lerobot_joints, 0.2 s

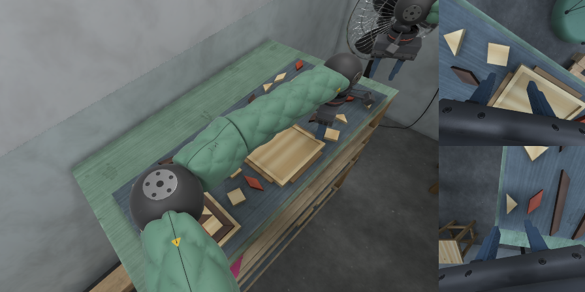R joints 33 108 -41 112 -79 78 -100, 513 -725 134, 0 0 -100, 94 34 0, 45. L joints 92 -17 -94 81 -88 86 -67, 551 -456 80, 0 1 -100, -27 96 1, 58. Torso joints 583. Camera 381 62 668, 50 -35 -79, -70 -70 -13
{"right_j1.pos": 33.2, "right_j2.pos": 107.6, "right_j3.pos": -41.4, "right_j4.pos": 111.8, "right_j5.pos": -79.2, "right_j6.pos": 78.2, "right_j7.pos": -99.7, "right_grip.pos": 41, "left_j1.pos": 92.3, "left_j2.pos": -17.0, "left_j3.pos": -94.0, "left_j4.pos": 81.2, "left_j5.pos": -87.5, "left_j6.pos": 85.8, "left_j7.pos": -66.5, "left_grip.pos": 53, "t1.pos": 583.3}

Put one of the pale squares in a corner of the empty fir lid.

{"right_j1.pos": 32.3, "right_j2.pos": 107.6, "right_j3.pos": -42.8, "right_j4.pos": 111.2, "right_j5.pos": -79.6, "right_j6.pos": 76.3, "right_j7.pos": -92.6, "right_grip.pos": 41, "left_j1.pos": 91.3, "left_j2.pos": -20.4, "left_j3.pos": -94.7, "left_j4.pos": 78.2, "left_j5.pos": -88.3, "left_j6.pos": 84.6, "left_j7.pos": -64.5, "left_grip.pos": 53, "t1.pos": 583.4}
